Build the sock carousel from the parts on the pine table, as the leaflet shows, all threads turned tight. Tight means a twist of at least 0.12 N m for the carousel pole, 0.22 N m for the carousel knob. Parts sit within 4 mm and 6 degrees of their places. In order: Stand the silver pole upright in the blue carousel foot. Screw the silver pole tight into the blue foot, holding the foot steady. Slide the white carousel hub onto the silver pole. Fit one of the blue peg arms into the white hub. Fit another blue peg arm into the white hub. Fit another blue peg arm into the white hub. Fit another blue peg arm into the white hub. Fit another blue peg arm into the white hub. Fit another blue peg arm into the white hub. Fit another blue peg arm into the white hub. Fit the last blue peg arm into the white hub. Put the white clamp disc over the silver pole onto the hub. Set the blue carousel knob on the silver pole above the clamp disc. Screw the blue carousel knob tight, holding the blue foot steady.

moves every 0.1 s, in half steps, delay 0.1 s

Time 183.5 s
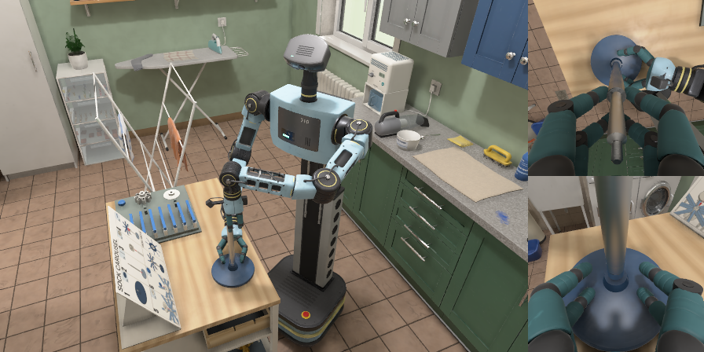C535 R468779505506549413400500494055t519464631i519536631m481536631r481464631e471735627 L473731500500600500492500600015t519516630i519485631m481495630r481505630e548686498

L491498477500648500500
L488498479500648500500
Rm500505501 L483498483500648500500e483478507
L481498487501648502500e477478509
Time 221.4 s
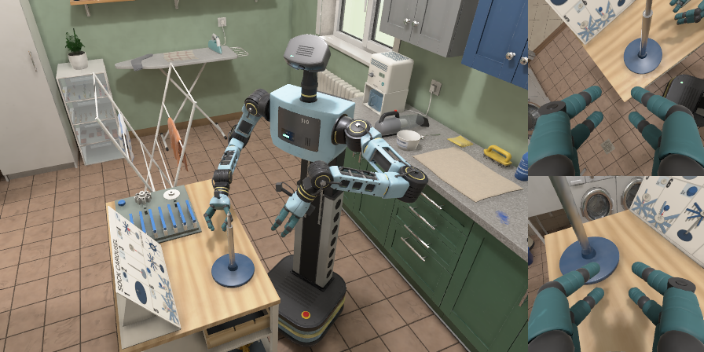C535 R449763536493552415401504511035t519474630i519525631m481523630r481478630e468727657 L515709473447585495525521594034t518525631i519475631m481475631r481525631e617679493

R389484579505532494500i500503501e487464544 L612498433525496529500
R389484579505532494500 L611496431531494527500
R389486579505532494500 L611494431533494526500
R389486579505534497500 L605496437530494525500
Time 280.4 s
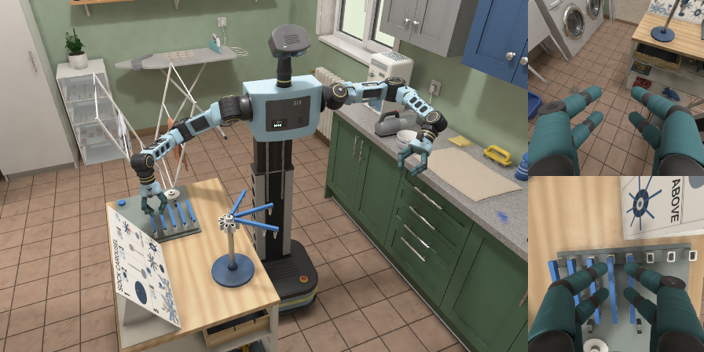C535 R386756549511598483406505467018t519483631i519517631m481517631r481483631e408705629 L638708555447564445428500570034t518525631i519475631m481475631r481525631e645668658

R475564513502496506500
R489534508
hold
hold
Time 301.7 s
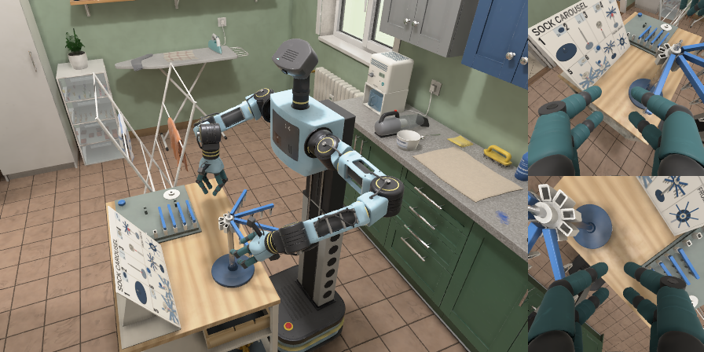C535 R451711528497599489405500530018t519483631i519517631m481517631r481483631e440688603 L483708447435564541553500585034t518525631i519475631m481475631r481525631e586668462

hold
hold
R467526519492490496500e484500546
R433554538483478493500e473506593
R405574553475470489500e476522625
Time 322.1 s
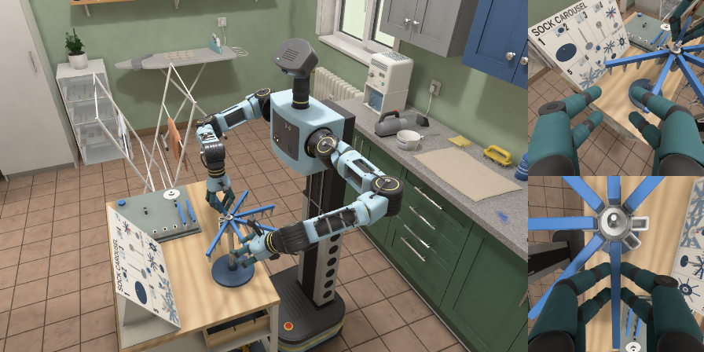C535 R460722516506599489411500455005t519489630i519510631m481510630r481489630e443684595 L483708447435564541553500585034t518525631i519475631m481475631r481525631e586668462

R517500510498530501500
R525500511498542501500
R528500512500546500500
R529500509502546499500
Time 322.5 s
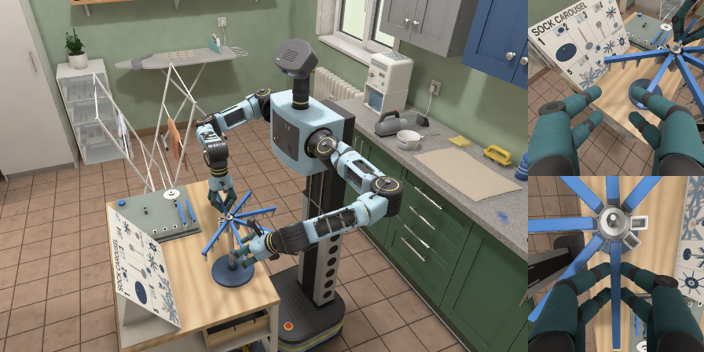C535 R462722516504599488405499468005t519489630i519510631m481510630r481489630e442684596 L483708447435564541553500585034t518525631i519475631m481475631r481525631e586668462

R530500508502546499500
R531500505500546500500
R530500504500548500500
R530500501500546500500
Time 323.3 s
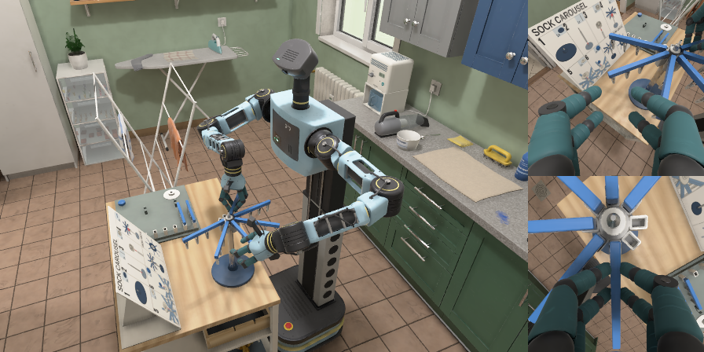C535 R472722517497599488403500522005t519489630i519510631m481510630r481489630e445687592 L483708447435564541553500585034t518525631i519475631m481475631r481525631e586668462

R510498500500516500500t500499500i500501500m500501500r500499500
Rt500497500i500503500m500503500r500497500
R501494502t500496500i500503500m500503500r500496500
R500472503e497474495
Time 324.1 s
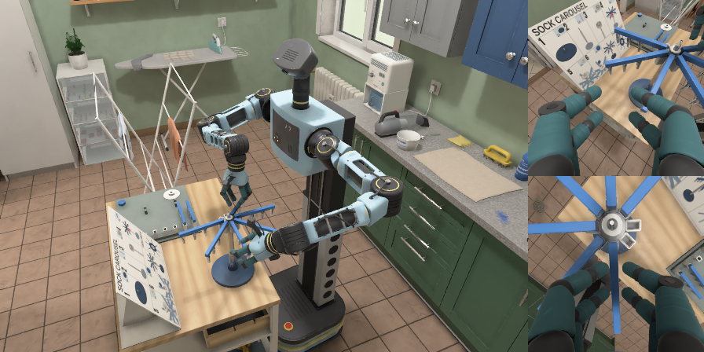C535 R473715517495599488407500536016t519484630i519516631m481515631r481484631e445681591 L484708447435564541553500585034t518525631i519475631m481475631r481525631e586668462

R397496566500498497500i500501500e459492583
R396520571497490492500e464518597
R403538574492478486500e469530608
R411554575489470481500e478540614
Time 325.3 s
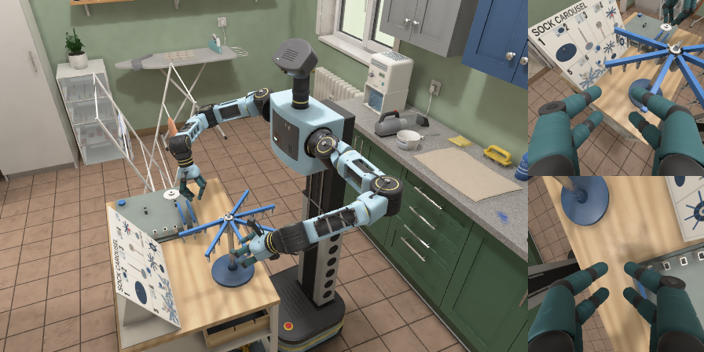C535 R428737550520596478402519494018t519483631i519517631m481517631r481483631e436691636 L483708447435564541553500585034t518525631i519475631m481475631r481525631e586668462

R429590555502464523500
R432592553504464527500
R439594546504466527500
R452594536504474519500
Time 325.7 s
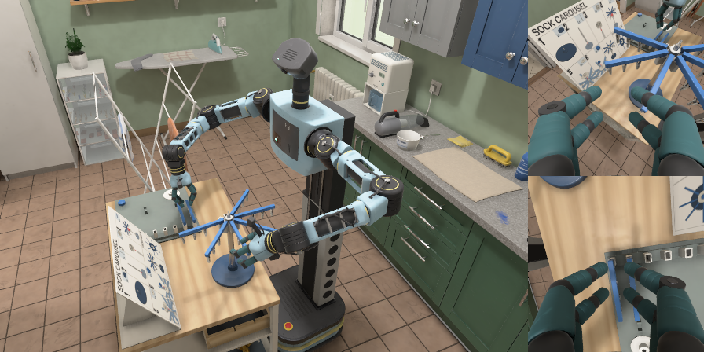C535 R416752559513598482404508474018t519483631i519517631m481517631r481483631e438694640 L483708447435564541553500585034t518525631i519475631m481475631r481525631e586668462

R470588526
R486560515
R495532506
hold
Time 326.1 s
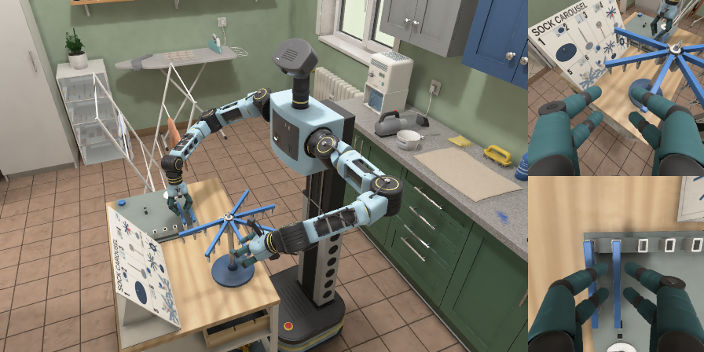C535 R409767565507599485407501463018t519483631i519517631m481517631r481483631e439698640 L483708447435564541553500585034t518525631i519475631m481475631r481525631e586668462

R501500502
hold
hold
hold
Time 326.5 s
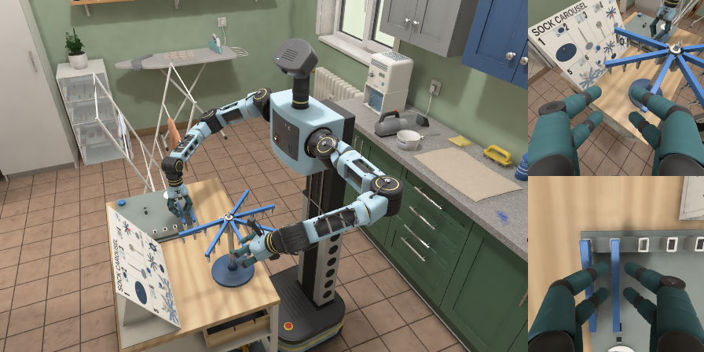C535 R409769565506599485407500463018t519483631i519517631m481517631r481483631e440698640 L483708447435564541553500585034t518525631i519475631m481475631r481525631e586668462

R503514500
R503528500
R503536500
R501532502t500505500i500495500m500496500r500504500
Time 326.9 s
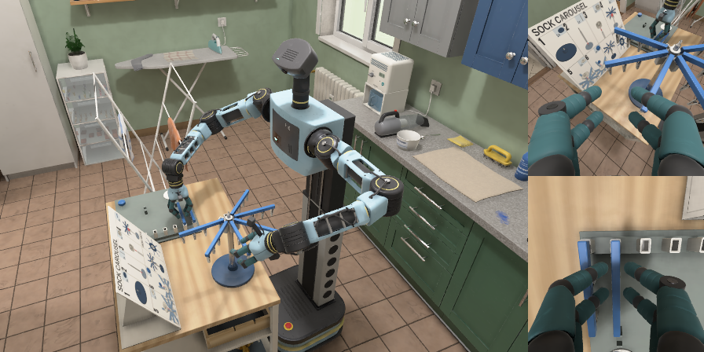C535 R409771564506599485407501463018t519483631i519517631m481517631r481483631e440699639 L483708447435564541553500585034t518525631i519475631m481475631r481525631e586668462

R501520502
R501512504500500503500t500506500i500495500m500496500r500504500
Rt500501500i500494500m500496501r500504501
Ri500499499m500496500r500504500
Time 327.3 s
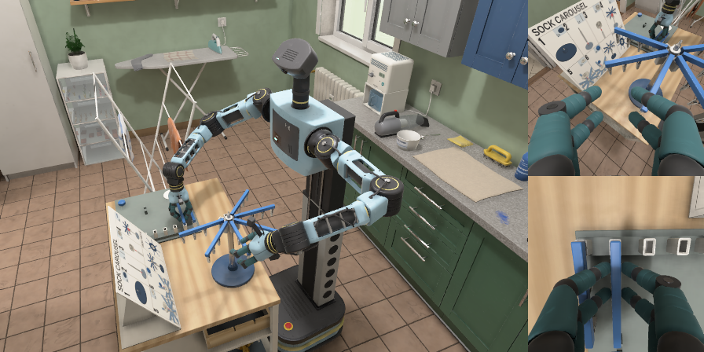C535 R409775564506599485407500463009t519487632i519513631m481514631r481487631e440701638 L483708447435564541553500585034t518525631i519475631m481475631r481525631e586668462

Rt500502499i500498499m500499500r500501500
Rt500511496i500486494m500487494r500513494
Rt500519491i500473486m500475486r500525486
R501498502t500524487i500466479m500468479r500532479
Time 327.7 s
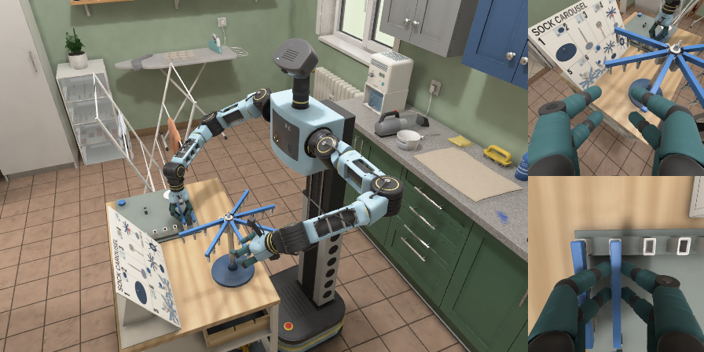C535 R409775564505599485407499463007t519489631i519512631m481512631r481489631e441701638 L483708447435564541553500585034t518525631i519475631m481475631r481525631e586668462

R501492502i500467479r500531480
R501482502t500522488m500469480
R500472503
R501460502
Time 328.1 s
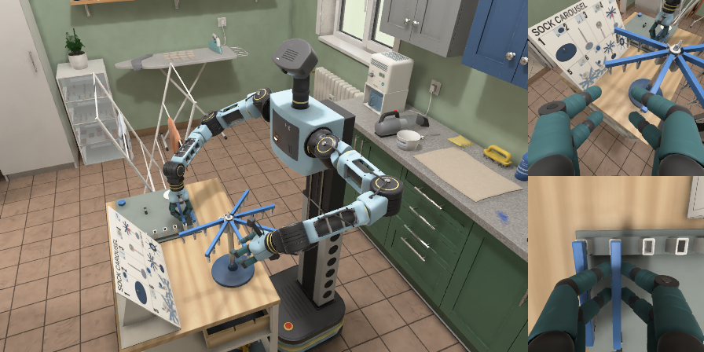C535 R409774564505599485407499463005t519489631i519511631m481511630r481489630e440701639 L483708447435564541553500585034t518525631i519475631m481475631r481525631e586668462

R503440500
R508418497e487468509
R524406483502500503500e484464502
R547404462505498507500
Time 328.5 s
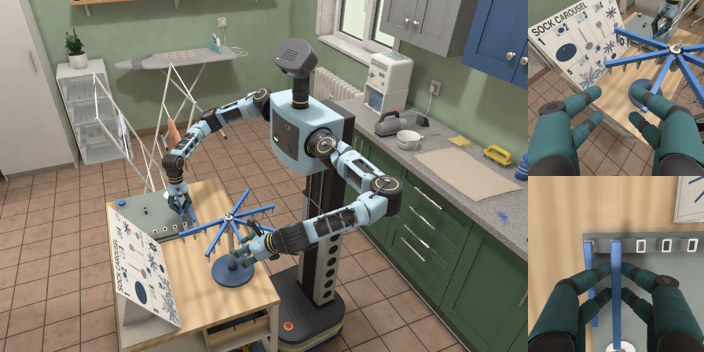C535 R409763564505599485407499463005t519489631i519511631m481511630r481489630e439697641 L483708447435564541553500585034t518525631i519475631m481475631r481525631e586668462

R568410444508498511500
R580414433509498513500
R584416428509498513500
R585418427508498511500
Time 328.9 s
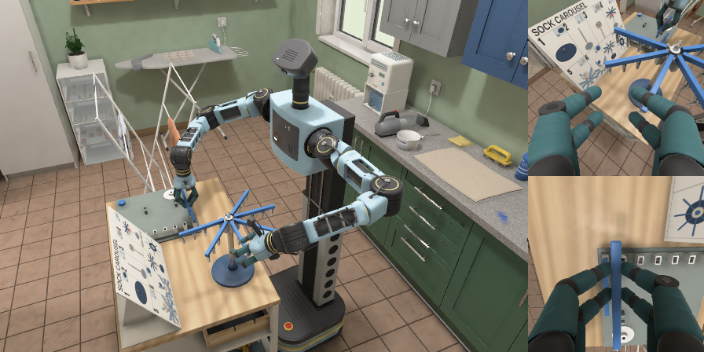C535 R420748554498599489408494462005t519490630i519511631m481511630r481489630e437693637 L483708447435564541553500585034t518525631i519475631m481475631r481525631e586668462

R584418428
R584418428502498503500
R582418429502498499500e500472414
R582418429499496496500e503464414
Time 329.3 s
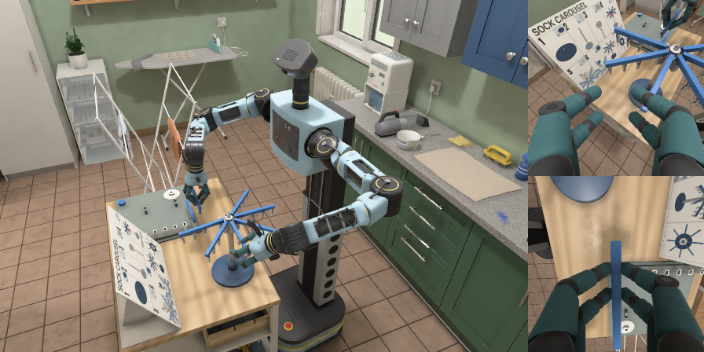C535 R434734542494599492408491461005t519490630i519511631m481511630r481489630e435689624 L483708447435564541553500585034t518525631i519475631m481475631r481525631e586668462

R582418429499496491500e509466413
R582418429496496488500
R581420428495496486500
R579428429494494485500
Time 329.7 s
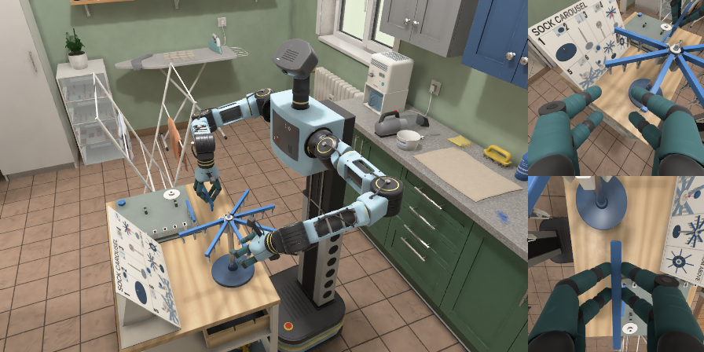C535 R448720529499600491409496459005t519490630i519511631m481511630r481489630e436684609 L483708447435564541553500585034t518525631i519475631m481475631r481525631e586668462

R570454436495496489500
R554482445
R534500466498500497500
hold
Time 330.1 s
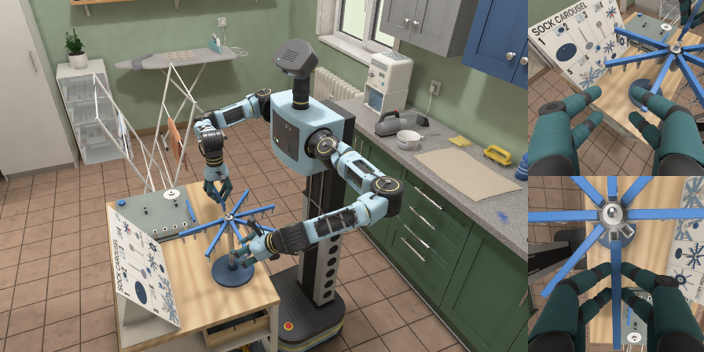C535 R459713518505599490410500457005t519490630i519511631m481511630r481489630e441680597 L484708447435564541553500585034t518525631i519475631m481475631r481525631e586668462

R504502499
hold
hold
hold
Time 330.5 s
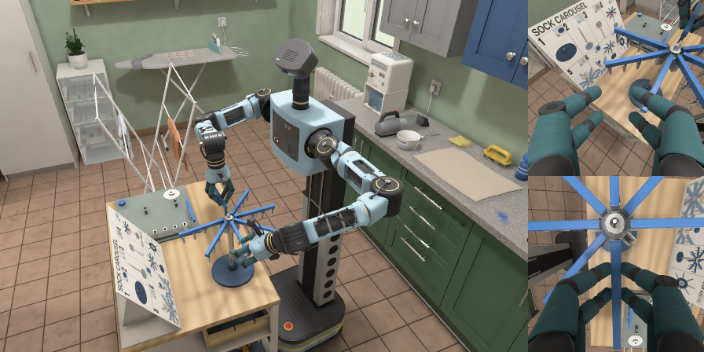C535 R461713516506599489410501457005t519490630i519511631m481511630r481489630e442680595 L483708447435564541553500585034t518525631i519475631m481475631r481525631e586668462

R503502500498498501500
R502508499
R503512500
R501514502
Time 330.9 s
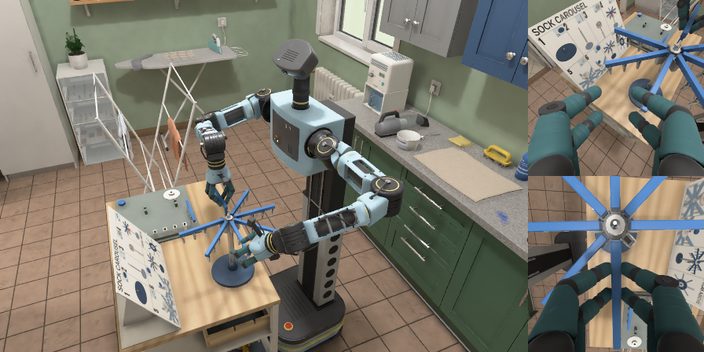C535 R461714516505599488410500457005t519490630i519511631m481511630r481489630e442681595 L484708447435564541553500585034t518525631i519475631m481475631r481525631e586668462

R501512504
R501512504
R501512504
R502514503
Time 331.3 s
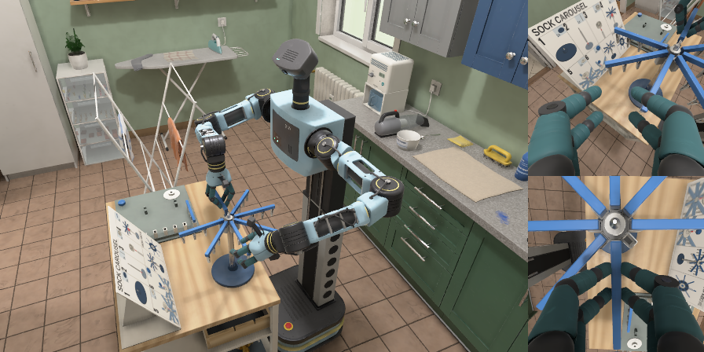C535 R461717516505599488410500457005t519490630i519511631m481511630r481489630e442682595 L483708447435564541553500585034t518525631i519475631m481475631r481525631e586668462

R501514502
R501514502
R500514503
R501514504
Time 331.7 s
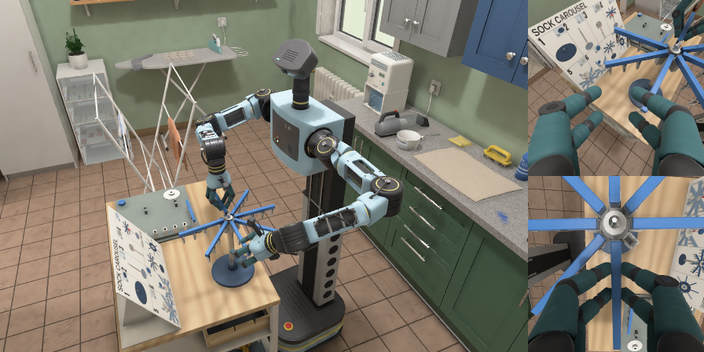C535 R461719516505599488410500457005t519490630i519511631m481511630r481489630e442683595 L483708447435564541553500585034t518525631i519475631m481475631r481525631e586668462

R501514504
R502512503
R502508503
hold
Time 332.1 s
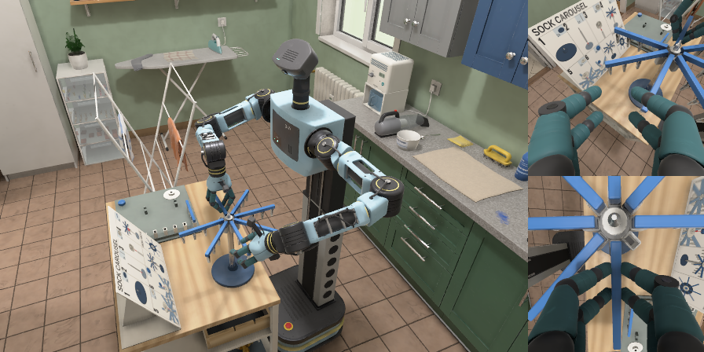C535 R461722516505599489410500457005t519490630i519511631m481511630r481489630e442684596 L483708447435564541553500585034t518525631i519475631m481475631r481525631e586668462

hold
R501500502
hold
Rt500521489i500467478
R509500506500514500500
R516498508501530502500
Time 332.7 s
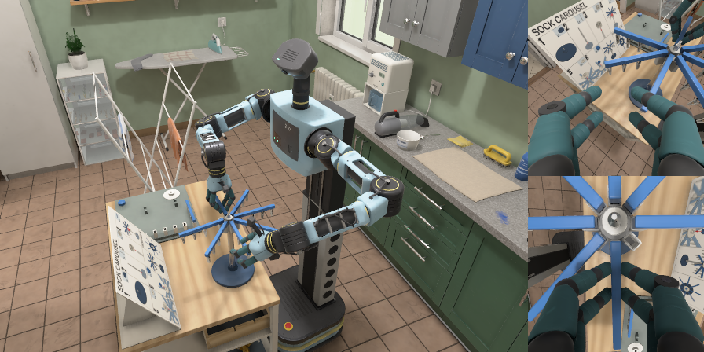C535 R461722516505599488410500457005t519489630i519511631m481511630r481489630e443685596 L483708447435564541553500585034t518525631i519475631m481475631r481525631e586668462

R524498510503542500500e502498496
R529498509503546500500
R530500508500546500500
R530500508500546500500
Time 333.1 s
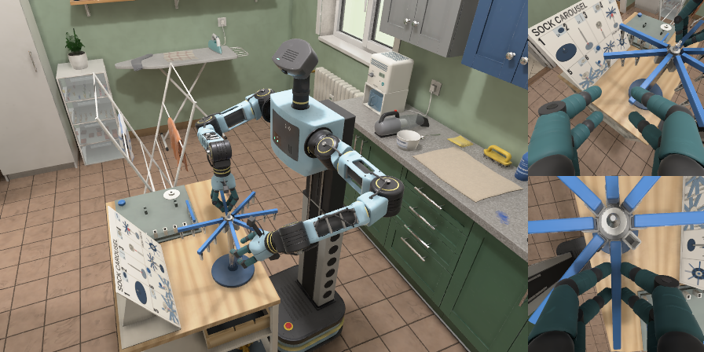C535 R464722517502599489402500479005t519489631i519511631m481511630r481489630e443685595 L483708447435564541553500585034t518525631i519475631m481475631r481525631e586668462

R531500505500546500500
R531500502500548500500
R532500500500548500500
R530500498500548500500
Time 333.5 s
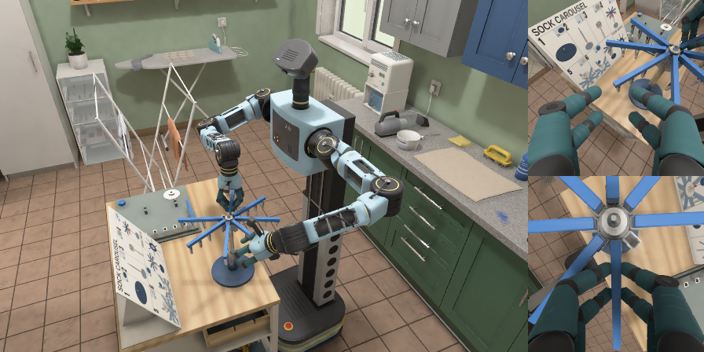C535 R469722517499599488400500507005t519489630i519511631m481511630r481489630e444686594 L483708447435564541553500585034t518525631i519475631m481475631r481525631e586668462

R529500496500546500500
R528500495500544500500t500518491i500471483m500473483r500527484
R521498495500534500500t500508497i500487495m500488495r500512495
Rt500499500i500501500m500501500r500499500
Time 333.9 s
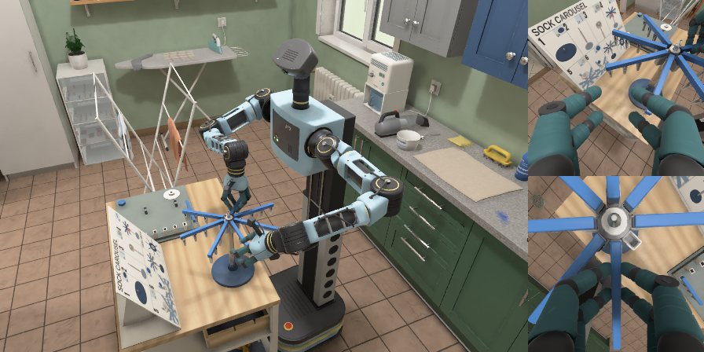C535 R474722516496599489406499534005t519489631i519511631m481511630r481489630e446687591 L484708447435564541553500585034t518525631i519475631m481475631r481525631e586668462

Rt500497500i500503500m500503500r500497500
R501496502t500496500i500504500m500504500r500496500
R500474503e493468497
R497446507t500498500e486436498
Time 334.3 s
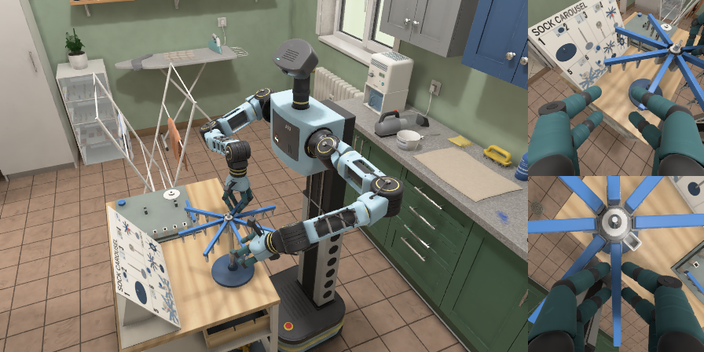C535 R475721516495599489408500539013t519486631i519515631m481515631r481486631e447688589 L483708447435564541553500585034t518525631i519475631m481475631r481525631e586668462

R470436524t500498500i500502500r500498500e471428521
R436450545m500501500e458446552
R407476566499498498500m500501500
R394500578498496497500t500499500m500501500r500499500
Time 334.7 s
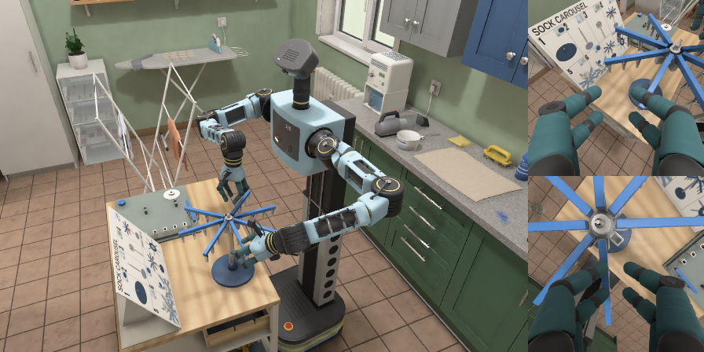C535 R469713520495599489408499539017t519483631i519517631m481516631r481484631e443678593 L484708447435564541553500585034t518525631i519475631m481475631r481525631e586668462

R395524584496486491500
R404546590494474485500
R416560592491464480500
R422570594489460478500
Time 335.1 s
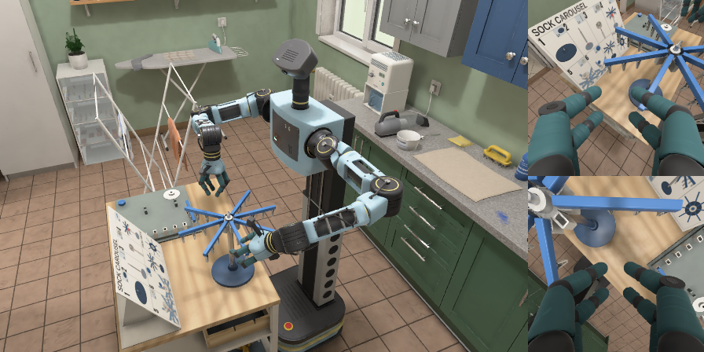C535 R451717533502599486405506529018t519483631i519517631m481517631r481483631e435681611 L483708447435564541553500585034t518525631i519475631m481475631r481525631e586668462

R424576593488460484500
R424582591489460488500
R427588584490460497500
R431594579493458505500
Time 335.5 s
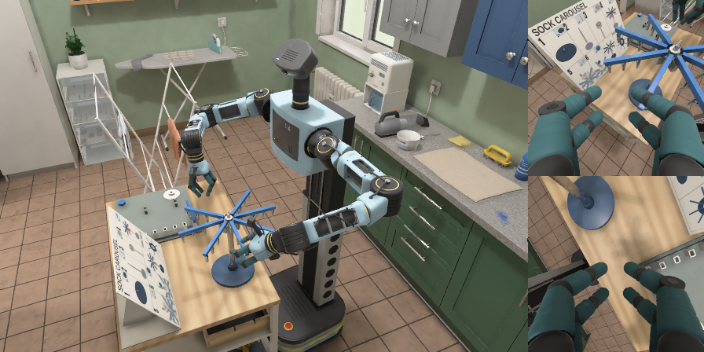C535 R438730548516597481402517505018t519482631i519517631m481517631r481483631e435689633 L483708447435564541553500585034t518525631i519475631m481475631r481525631e586668462

R433598572496458515500
R435602568499458520500
R439604563502458523500
R444606559503458525500
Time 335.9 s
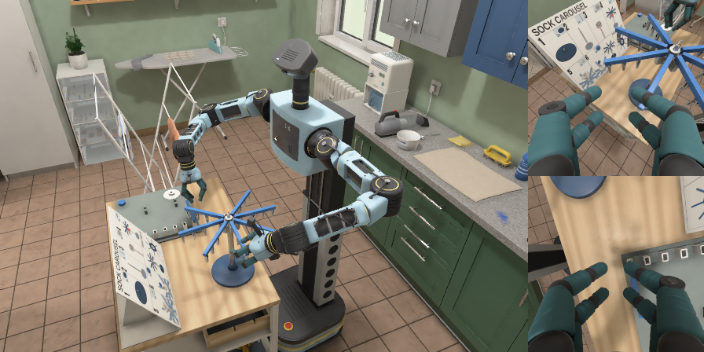C535 R427747560514597482402510480018t519482631i519517631m481517631r481483631e438693644 L483708447435564541553500585034t518525631i519475631m481475631r481525631e586668462

R456604549502468520500
R469600536502480513500
R483574522
hold
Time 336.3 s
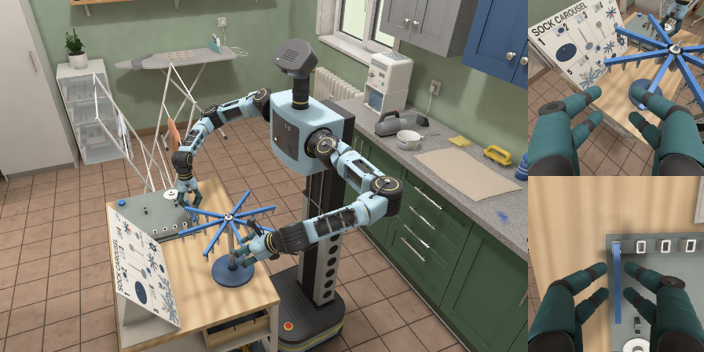C535 R419765568507599486407501463018t519482631i519517631m481517631r481483631e440697647 L483708447435564541553500585034t518525631i519475631m481475631r481525631e586668462

hold
R503500500
hold
hold
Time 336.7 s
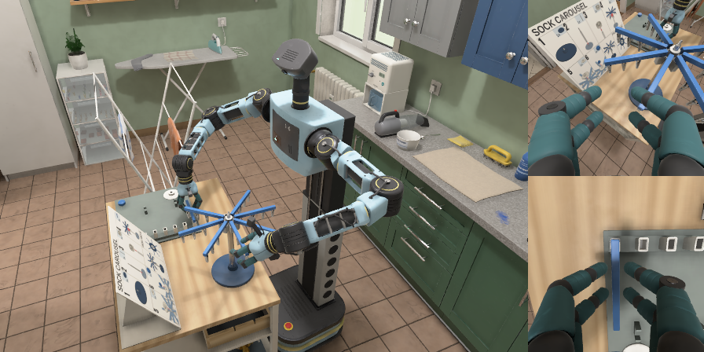C535 R418768568506599486407500463018t519482631i519517631m481517631r481483631e441698647 L483708447435564541553500585034t518525631i519475631m481475631r481525631e586668462

hold
R500514500497500500500
R502530499
R503538500
R501534502t500505500i500494500m500496500r500504500
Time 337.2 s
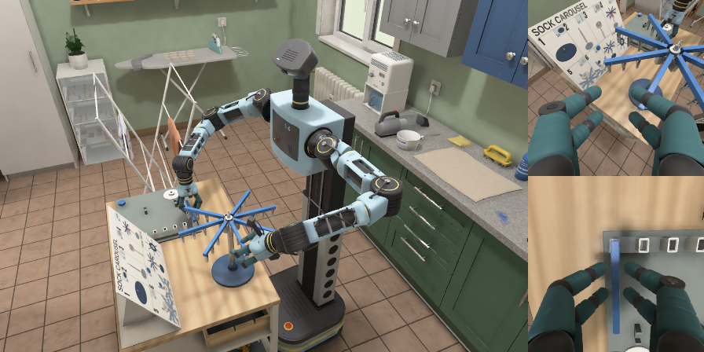C535 R418770568506599485407500463018t519482631i519517631m481517631r481483631e441699647 L483708447435564541553500585034t518525631i519475631m481475631r481525631e586668462

R502524503
R501512502t500505500i500494500m500496500r500504500
R501504502t500500501i500494500m500496500r500504500
Rt500499500i500499499m500496500r500504500
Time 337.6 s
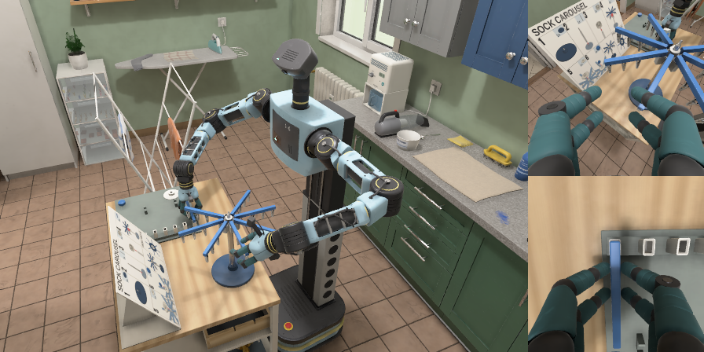C535 R418775568506599485407500463010t519487631i519513632m481514631r481486631e442701646 L483708447435564541553500585034t518525631i519475631m481475631r481525631e586668462

Rt500501499i500498499m500500501r500501500
Rt500511496i500486494m500489495r500512495
Rt500519492i500473486m500476487r500525487
Rt500523488i500466478m500468479r500532480
R501492502
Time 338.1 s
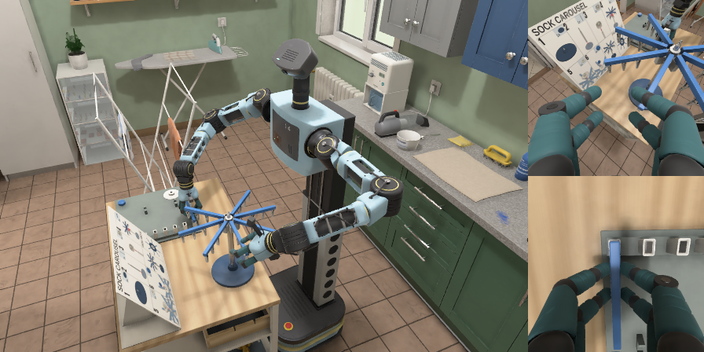C535 R418775568506599485407500463006t519488631i519511631m481511631r481488631e442701646 L483708447435564541553500585034t518525631i519475631m481475631r481525631e586668462

R502484503
R501472502
R501460502
R501440502e490474507
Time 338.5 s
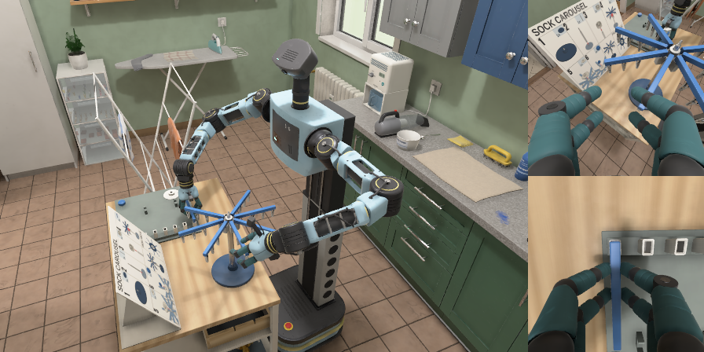C535 R418773568506599485407500463005t519489630i519510631m481511630r481489630e442700646 L483708447435564541553500585034t518525631i519475631m481475631r481525631e586668462

R505420497e487468506
R519408479501500502500e485468493
R539406458503498505500
R555410439506498508500
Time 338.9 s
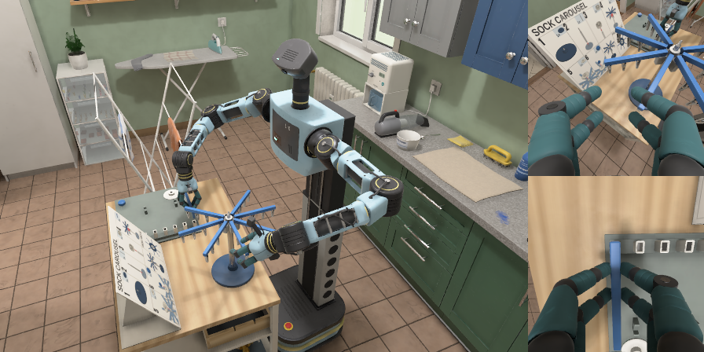C535 R419761567506599484407499463005t519489630i519510631m481511630r481489630e440696648 L483708447435564541553500585034t518525631i519475631m481475631r481525631e586668462

R565416426509498509500
R569420421509498509500
R571420420509498509500
R569420421
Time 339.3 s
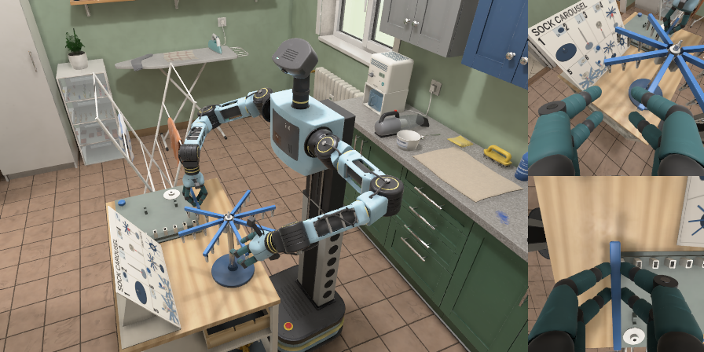C535 R429747555501599489408496462005t519489630i519510631m481511630r481489630e437693638 L483708447435564541553500585034t518525631i519475631m481475631r481525631e586668462

R569418421e490472404
R570418423
R569418424
R569418424499498496500
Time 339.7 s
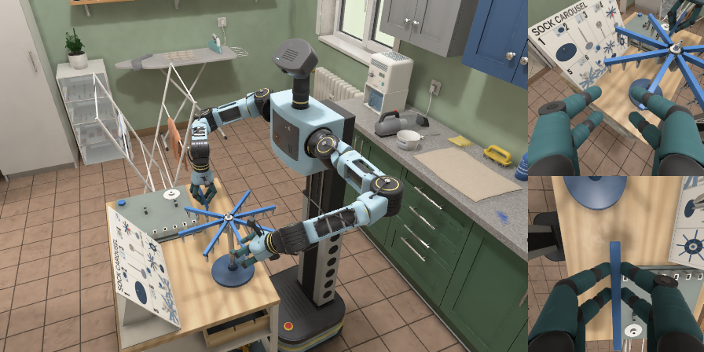C535 R441733541498600491408495461005t519489630i519510631m481511630r481489630e435689622 L483708447435564541553500585034t518525631i519475631m481475631r481525631e586668462

R569416424497498492500
R568418422496498491500
R567426425496498491500
R557452432495498493500
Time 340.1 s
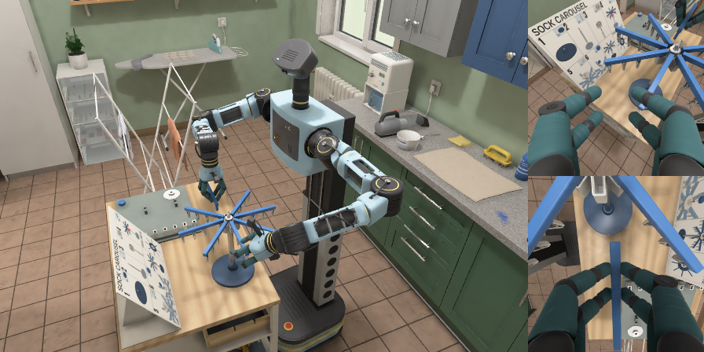C535 R452719528501600491408497461005t519489630i519510631m481511630r481489630e438684606 L483708447435564541553500585034t518525631i519475631m481475631r481525631e586668462

R545482443497500495500
R526500464
hold
R504500499
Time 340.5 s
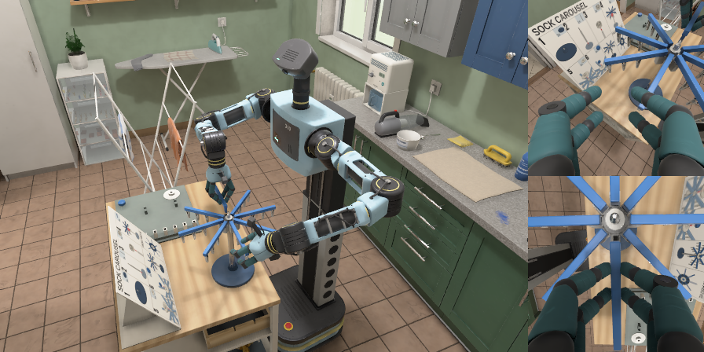C535 R461713517505599490408500460005t519489630i519510631m481511630r481489630e442681595 L484708447435564541553500585034t518525631i519475631m481475631r481525631e586668462

hold
hold
R501500502
R500502500
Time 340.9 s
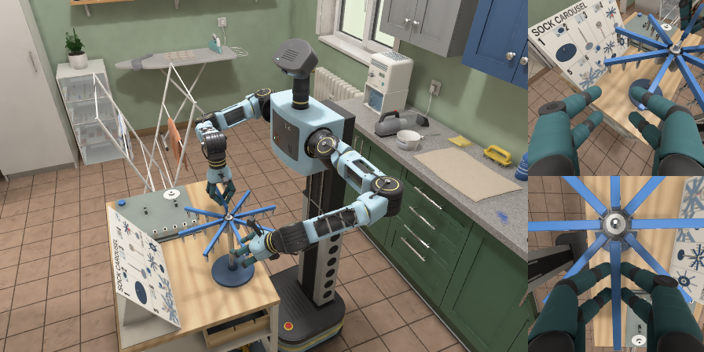C535 R461714516505599489408500461005t519489630i519510631m481511630r481489630e442681594 L483708447435564541553500585034t518525631i519475631m481475631r481525631e586668462

R499506498498500501500
R500510500
R500512503
R501514504t500520490
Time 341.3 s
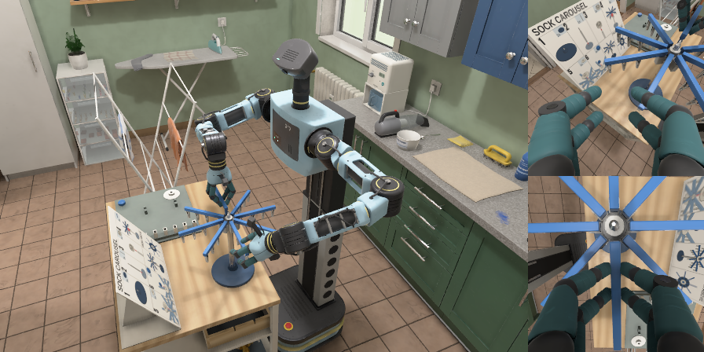C535 R461715516505599488408500460005t519489630i519510631m481511630r481489630e443681594 L483708447435564541553500585034t518525631i519475631m481475631r481525631e586668462

R501514504
R502514503
R502514503
R501512504
